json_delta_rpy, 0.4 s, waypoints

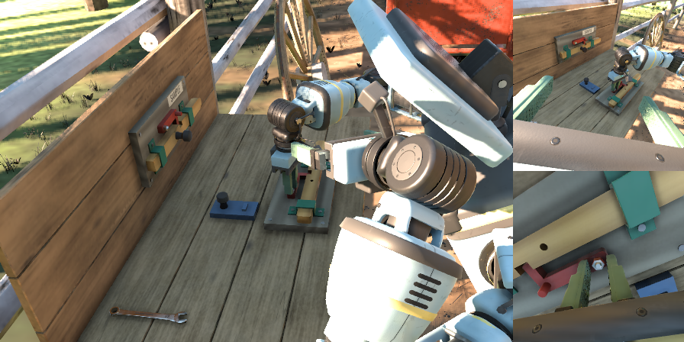R 506 -281 53, 0 0 -100, 23 97 0, 22. L 346 144 438, 57 -77 -29, -82 -56 -12, 110. Base. Camera 281 779 812, 24 -80 -54, -97 -23 -9

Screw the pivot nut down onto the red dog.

{"right": {"position": {"x": -0.1, "y": 0.1, "z": -0.5}, "rotation": {"roll": 0.0, "pitch": 0.0, "yaw": 25.9}, "grip": 0.00}, "left": {"position": {"x": -0.1, "y": 0.0, "z": 0.2}}}
